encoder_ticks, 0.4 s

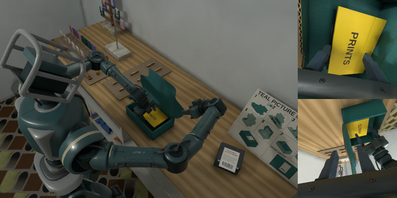R joints 96 48 -97 63 137 -80 -78, 566 -246 1073, 0 69 -73, -100 1 1, 40. L joints 88 7 -105 88 69 -72 -2, 488 -40 911, 32 -1 -95, 95 0 32, 70. Torso joints 427. Base. Camera -51 -691 1941, 43 53 -73, 77 -64 0
3141,2595,947,2768,3607,1143,1156,40,3054,2122,850,3050,2838,1227,2021,70,427,0,0,2048

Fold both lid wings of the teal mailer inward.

3143,2595,948,2768,3607,1142,1158,40,3106,2141,875,3111,2860,1188,2046,70,426,0,0,2048
